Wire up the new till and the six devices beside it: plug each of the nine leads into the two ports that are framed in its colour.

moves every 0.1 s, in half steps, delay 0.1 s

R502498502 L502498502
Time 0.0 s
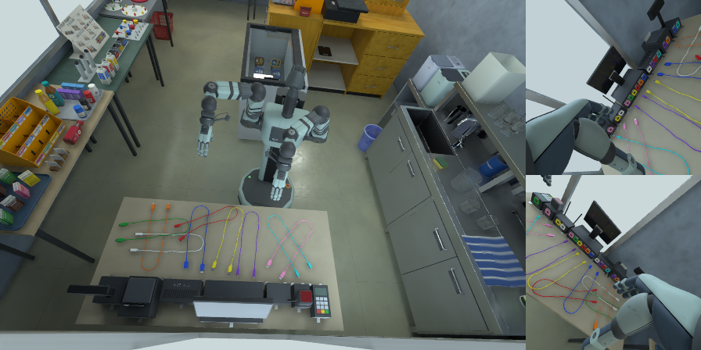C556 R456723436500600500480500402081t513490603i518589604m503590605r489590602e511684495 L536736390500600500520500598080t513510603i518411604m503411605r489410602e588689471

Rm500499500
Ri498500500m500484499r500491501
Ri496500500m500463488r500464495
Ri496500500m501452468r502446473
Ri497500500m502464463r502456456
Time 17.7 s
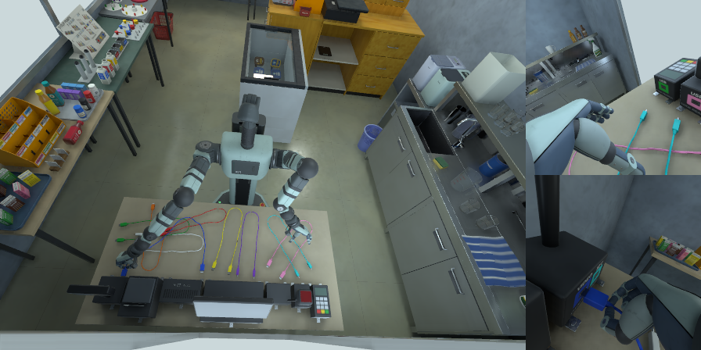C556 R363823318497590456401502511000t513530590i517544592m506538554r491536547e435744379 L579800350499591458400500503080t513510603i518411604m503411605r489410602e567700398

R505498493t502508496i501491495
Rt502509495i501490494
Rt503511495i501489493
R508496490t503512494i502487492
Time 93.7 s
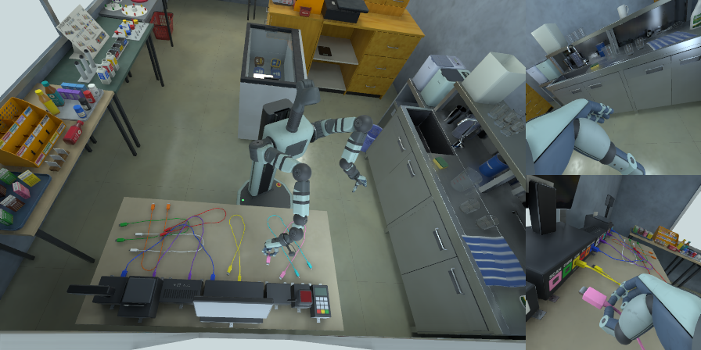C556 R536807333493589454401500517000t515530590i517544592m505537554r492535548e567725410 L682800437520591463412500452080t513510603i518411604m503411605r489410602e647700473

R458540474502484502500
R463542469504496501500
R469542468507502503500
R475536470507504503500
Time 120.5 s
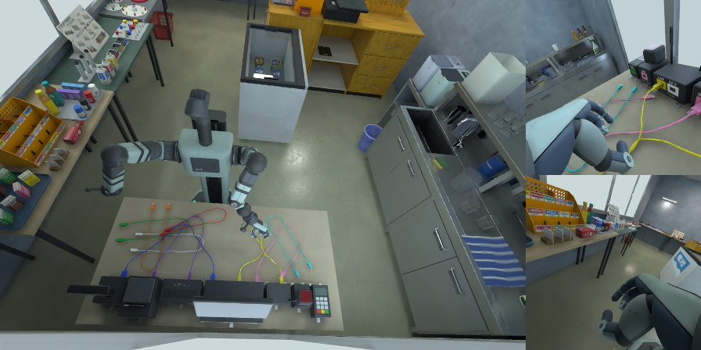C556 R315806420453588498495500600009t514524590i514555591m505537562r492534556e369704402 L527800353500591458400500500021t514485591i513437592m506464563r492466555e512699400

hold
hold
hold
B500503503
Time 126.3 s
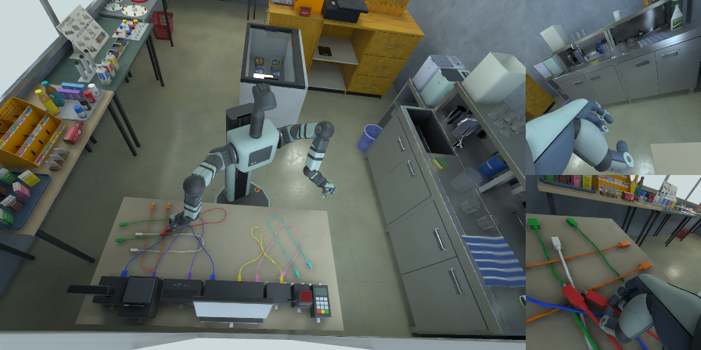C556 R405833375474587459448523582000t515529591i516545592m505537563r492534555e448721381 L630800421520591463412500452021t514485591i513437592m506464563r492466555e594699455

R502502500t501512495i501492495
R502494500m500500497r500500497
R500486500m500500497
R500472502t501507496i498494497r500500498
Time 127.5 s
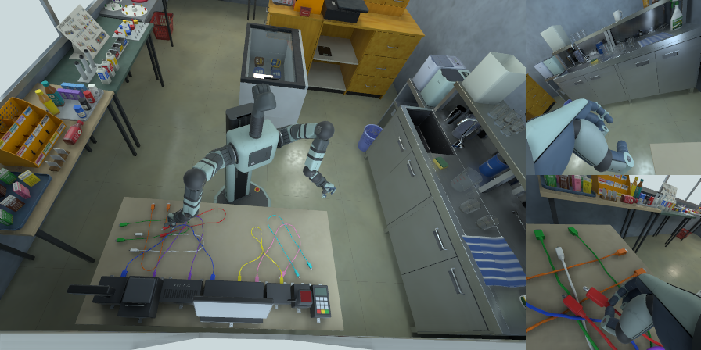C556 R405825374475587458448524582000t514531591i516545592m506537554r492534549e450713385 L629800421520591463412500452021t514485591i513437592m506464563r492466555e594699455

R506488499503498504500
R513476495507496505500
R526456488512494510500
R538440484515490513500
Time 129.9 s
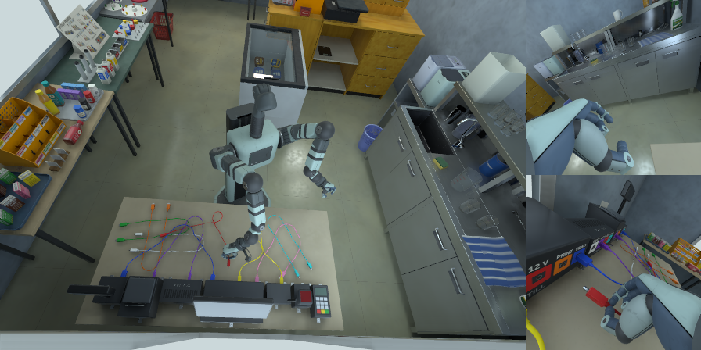C556 R488820330497595469400499508000t514531591i516545592m506538553r492535548e510723390 L630800421520591463412500452021t514485591i513437592m506464563r492466555e594699455

R504514479506502499500t502506497i501495497m500500499
R499506484502502500500i501496498
R498500488
R498498488m500500501
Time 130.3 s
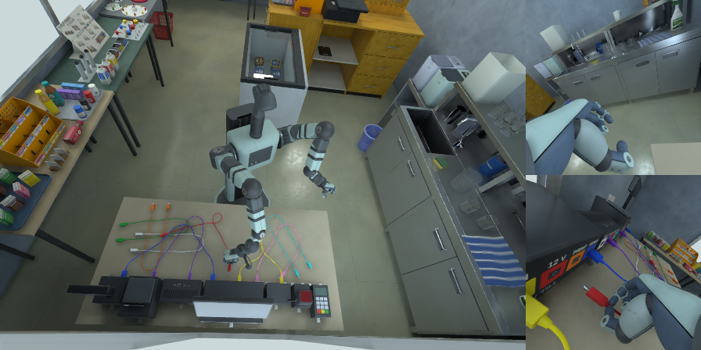C556 R489823325497597475401499510000t514531591i516545592m506538553r492536547e509730386 L630800421520591463412500452021t514485591i513437592m506464563r492466555e594699455

R498500492
hold
R498498500
hold
hold
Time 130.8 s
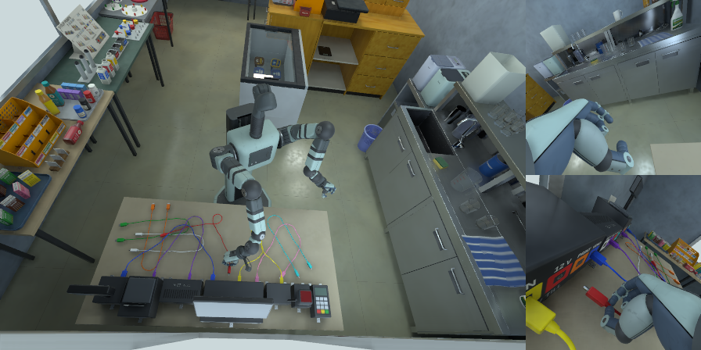C556 R489823324497597474401500510000t514531591i516545592m506538554r492536547e509731386 L630800421520591463412500452021t514485591i513437592m506464563r492466555e594699455

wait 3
R498498502
hold
hold
R502498498502500500500
R505496493
R507496486504500501500
R509496482506502501500
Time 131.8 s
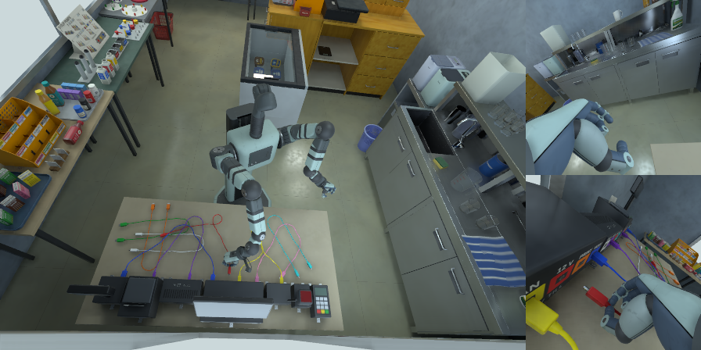C556 R490823322497597476401499510000t514531591i516545592m506538554r492536547e510733385 L630800421520591463412500452021t514485591i513437592m506464563r492466555e594699455

R508496480
R505496483502500500500
R500498492
R499498496
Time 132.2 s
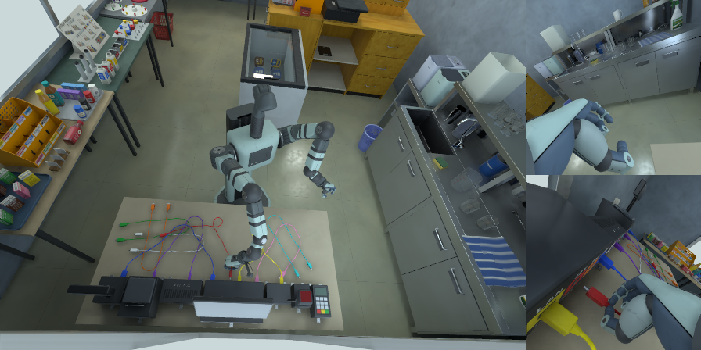C556 R492823318496598479401499511000t514531591i516545592m506538554r492536547e510737384 L630800421520591463412500452021t514485591i513437592m506464563r492466555e594699455

hold
R498498500
hold
hold
hold
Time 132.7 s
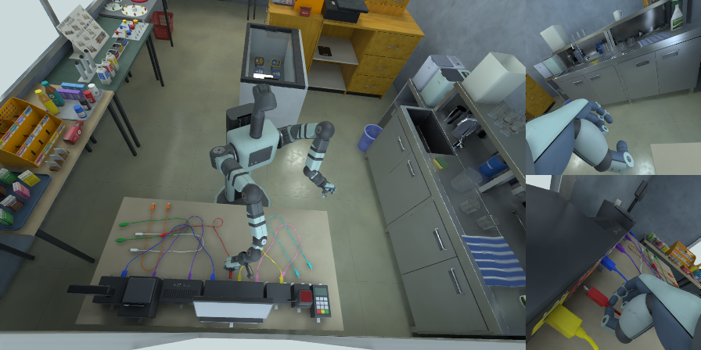C556 R492822318496598479401499511000t514531591i516545592m506538554r492536547e510737384 L630800421520591463412500452021t514485591i513437592m506464563r492466555e594699455

R500500502
R500500500
R500500498
R499498494
R498498492
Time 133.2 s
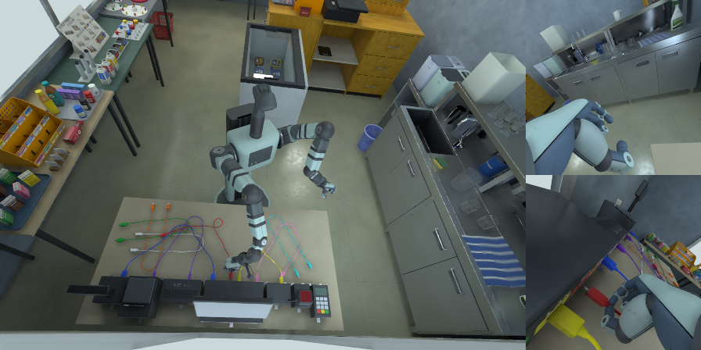C556 R492823317496598479401499511000t514531591i516545592m506538554r492536547e510738384 L630800421520591463412500452021t514485591i513437592m506464563r492466555e594699455

R498498492498500500500
R499498496488498500500
R499498496476498501500
R499498496470500502500i501494497
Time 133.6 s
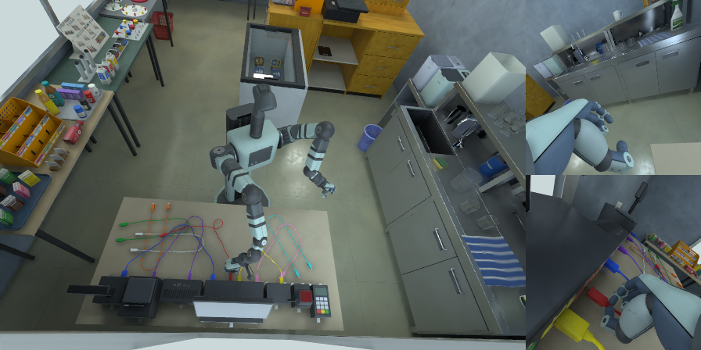C556 R492823315496595470401499510000t514531591i516545592m506538554r492536547e510738384 L630800421520591463412500452021t514485591i513437592m506464563r492466555e594699455

R499496496470500502500t502507496i501493496m500500499
R501496496480498500500t502508496
R499498496t502509495i501491495
R499498496498500500500t503510495i502491494
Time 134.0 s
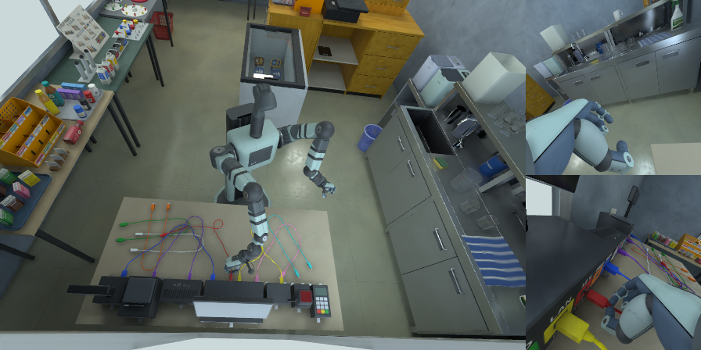C556 R492823314496590457400500509000t513531591i517546592m506538553r492536547e511736386 L630800421520591463412500452021t514485591i513437592m506464563r492466555e594699455

Rt503511494i501490493
hold
hold
hold
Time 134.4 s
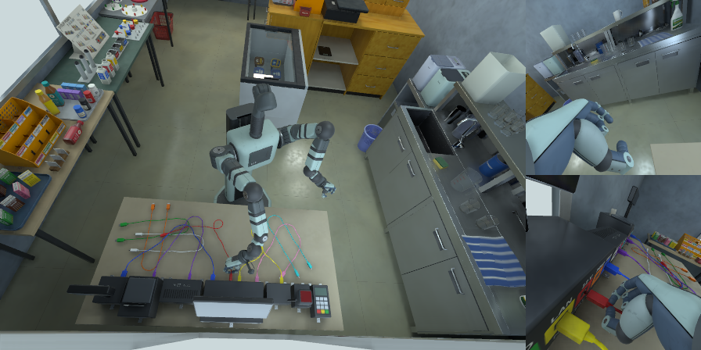C556 R492823314495590457400500510000t512531590i517546592m506538553r492536547e511736386 L630800421520591463412500452021t514485591i513437592m506464563r492466555e594699455

hold
hold
hold
hold
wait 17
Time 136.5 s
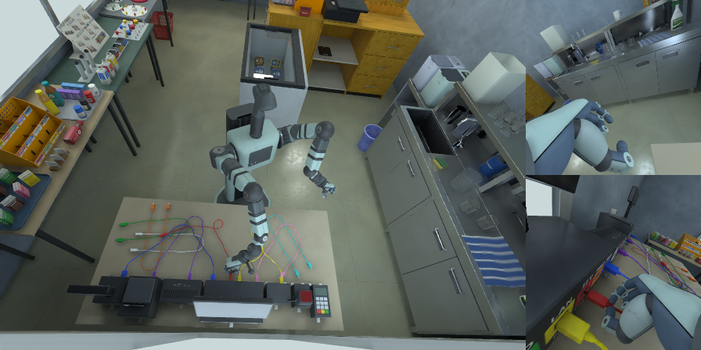C556 R492823314495590457400500510000t512531590i517546592m506538553r492536547e511736386 L630800421520591463412500452021t514485591i513437592m506464563r492466555e594699455

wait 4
R499498494t504513493i502487491
R500498490t504514492i502486490
R501496487
R501496485
R501496484
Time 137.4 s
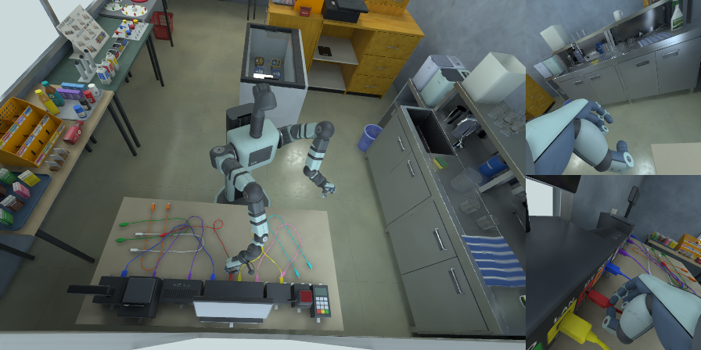C556 R492823313495590457400500510000t512532590i516546592m506538553r492536547e511738385 L630800421520591463412500452021t514485591i513437592m506464563r492466555e594699455

R500496480
R499496478
R501494475
hold
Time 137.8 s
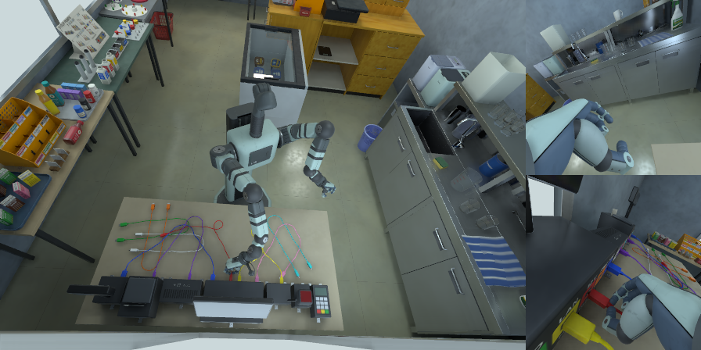C556 R492823312495590458401499510000t512532590i515546592m506538553r492536547e511740385 L630800421520591463412500452021t514485591i513437592m506464563r492466555e594699455

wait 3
R500496482
hold
R498496480
hold
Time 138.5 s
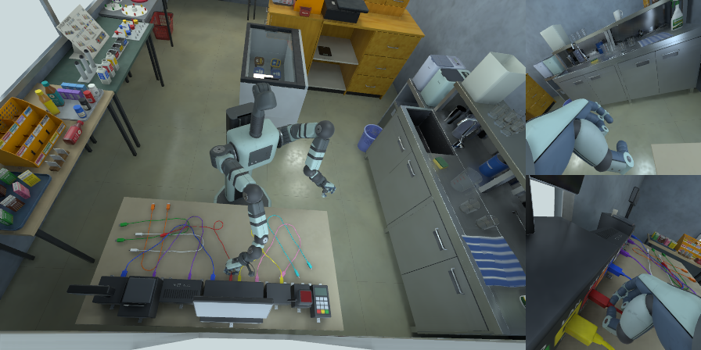C556 R492823312495591458401499510000t511532590i515546592m506538553r492536547e511740385 L630800421520591463412500452021t514485591i513437592m506464563r492466555e594699455

hold
hold
R500498490
R500498500t505513493i503486491
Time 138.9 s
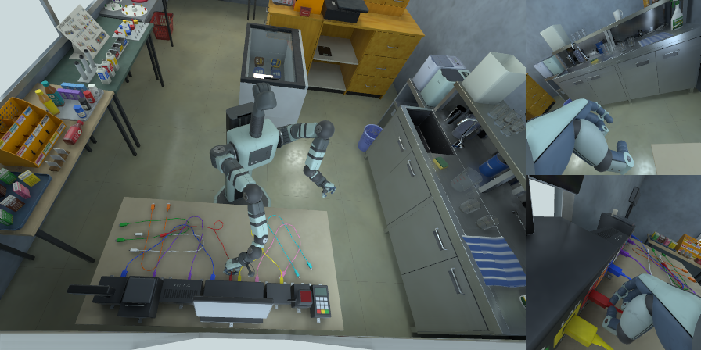C556 R492823312495590458401499510000t511532590i515546592m506538553r492536547e511740384 L630800421520591463412500452021t514485591i513437592m506464563r492466555e594699455

R500498502t504509496i502491494m500500502r500500501
Rt503500499i500500498m500500505r500499504
Rt503493500i499507499m500498507r500500506
Rt503492501i499508500m500499504r500498507
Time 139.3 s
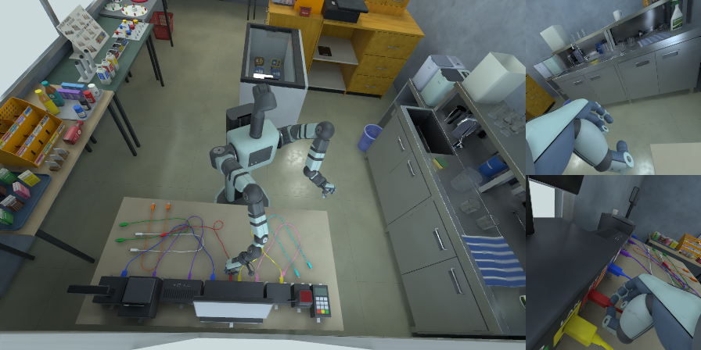C556 R492823312496590457400500510000t513531589i515548591m506537557r492535551e511738385 L630800421520591463412500452021t514485591i513437592m506464563r492466555e594699455

Ri499507500m500500502r500499504
Ri499503500m500500504r500499503
Rt500499500
Ri500499500
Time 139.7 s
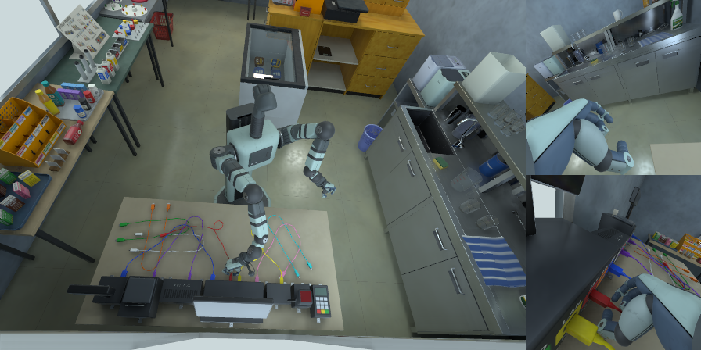C556 R493823312496590457400500510008t515525591i515555591m506536562r492534555e511738385 L630800421520591463412500452021t514485591i513437592m506464563r492466555e594699455

R497492505
R498484509
R500468518
R500454529t500499500i500501500
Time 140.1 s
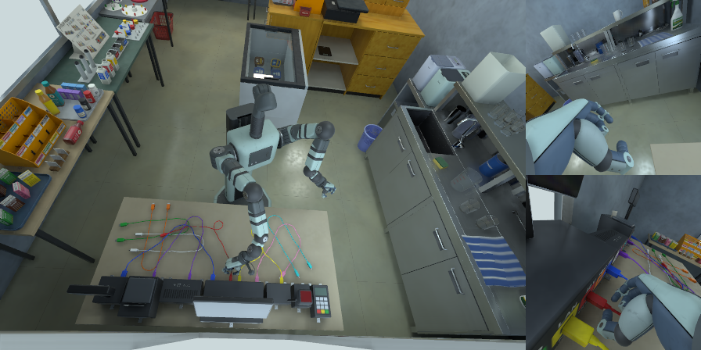C556 R492820313496590457400500510008t515525590i515554591m506536563r492534556e511736385 L630800421520591463412500452021t514485591i513437592m506464563r492466555e594699455

R494448538500504500500
R481450547500510500500e501446526
R462460553500516500500
R442474553500522500500
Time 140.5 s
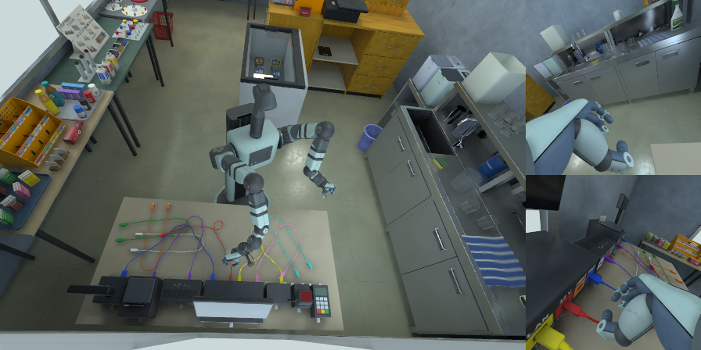C556 R488809323493590457401500516009t515524590i515555591m506536563r492534556e510721392 L630800421520591463412500452021t514485591i513437592m506464563r492466555e594699455

R425486550500528500500
R416494546498532502500
R411496545498534502500
R411496545500534500500
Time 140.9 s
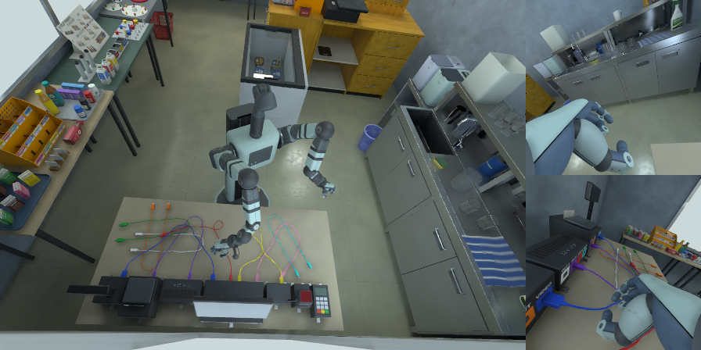C556 R469807334482589459408499539009t515524590i515555591m506536563r492534556e502715390 L630800421520591463412500452021t514485591i513437592m506464563r492466555e594699455

R412496547500534500500
R412494547498534500500
R412496547498532500500
R411496545500532502500
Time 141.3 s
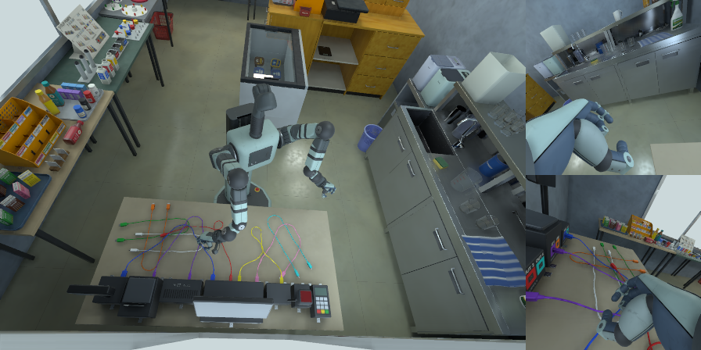C556 R449806344472589464421500561009t515524590i515555591m506536563r492534556e490711387 L630800421520591463412500452021t514485591i513437592m506464563r492466555e594699455

R411496545500534502500
R414496546498534502500
R412496547498534502500
R411496545500532500500
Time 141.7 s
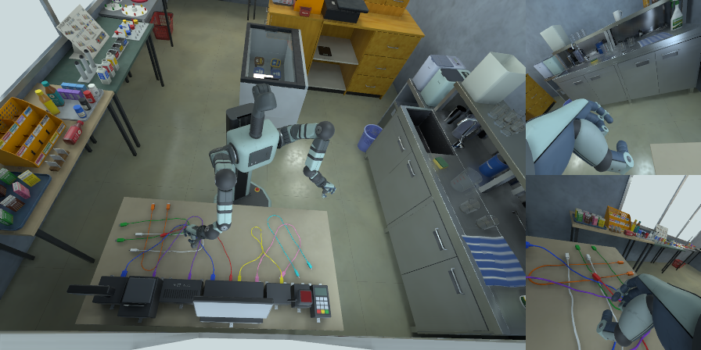C556 R429806354463589472439500580009t515524590i515555591m506536563r492534556e477710384 L630800421520591463412500452021t514485591i513437592m506464563r492466555e594699455

R417500544500530500500
R425508542498526502500
R438520535498518502500
R451530529500512500500
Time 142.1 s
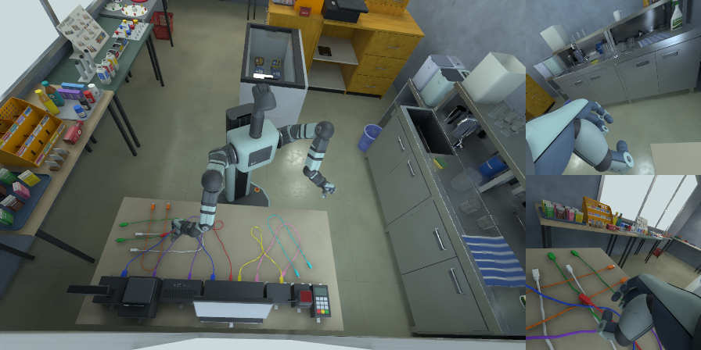C556 R412808362458588479456500590009t515524590i515555591m506536563r492534556e465712382 L629800421520591463412500452021t514485591i513437592m506464563r492466555e594699455

R464538524
R475538519500502500500
R486528513
R493516507
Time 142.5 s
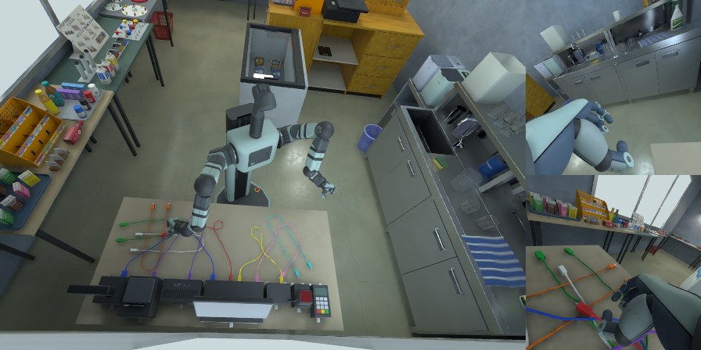C556 R406816366457589481459500591009t515524590i515555591m506536563r492534556e460718379 L629800421520591463412500452021t514485591i513437592m506464563r492466555e594699455

R497506505
hold
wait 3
R503498504
hold
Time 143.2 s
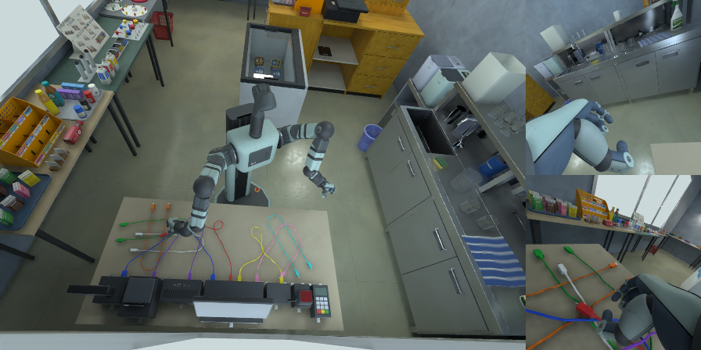C556 R405817366457588481459500591009t515524590i515555591m506536563r492534556e459718379 L629800421520591463412500452021t514485591i513437592m506464563r492466555e594699455

hold
hold
R502502500493500495500
R500506500487500488500t500504499i500496499m500500499r500500499
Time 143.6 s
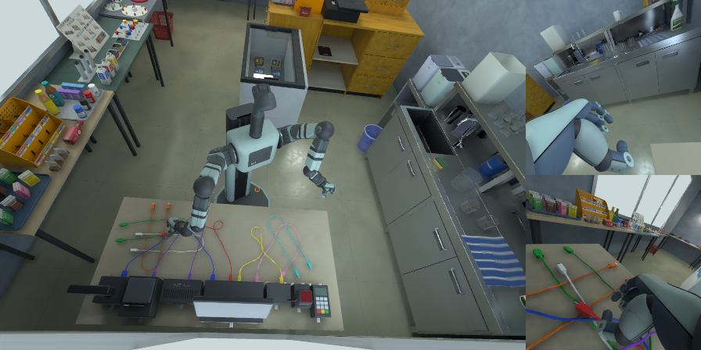C556 R406818366459589479459502591009t515524590i515555591m506536563r492534556e458718380 L630800421520591463412500452021t514485591i513437592m506464563r492466555e594699455

R496516499480500482500t500501500i500499500
R491526498475500479500t500503499i500498499e447488521
R489534496480500482500t500507497i501494497m500500498r500500498
R489534496489500488500t500499500i500500501m500500501r500500501
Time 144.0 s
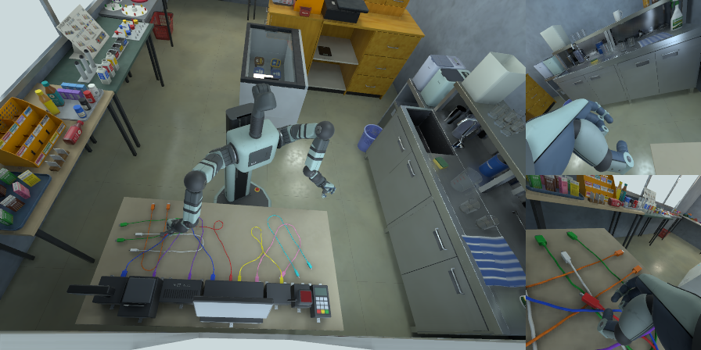C556 R404823365471590466460521589004t515527589i515552590m506536561r492534555e448716384 L629800421520591463412500452021t514485591i513437592m506464563r492466555e594699455

R491526498495500495500t500503499i500496499m500501500r500500499
R496514499t500497502i499503502m500501501r500500501
R500506502
Rr500500501
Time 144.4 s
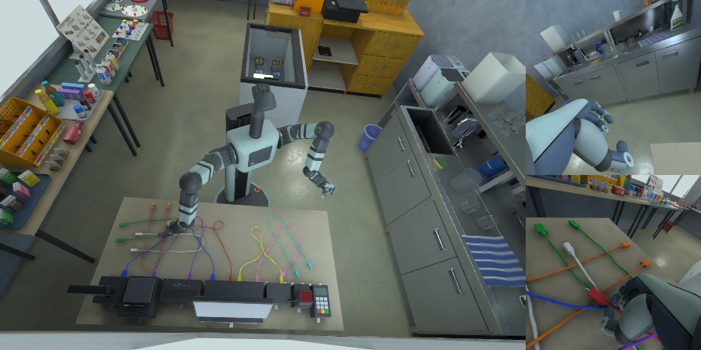C556 R403828364473589464461524589004t515527590i515552591m506537562r492534555e445718383 L629800421520591463412500452021t514485591i513437592m506464563r492466555e594699455

hold
hold
R497506507
R494512509500500502500
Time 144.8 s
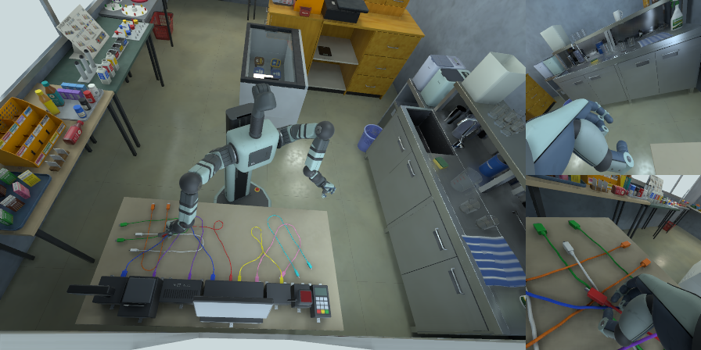C556 R403828364473589464461524589006t515526590i515553592m506537562r492534555e445719383 L629800421520591463412500452021t514485591i513437592m506464563r492466555e594699455

R495514507
R499512504
R501506504
hold
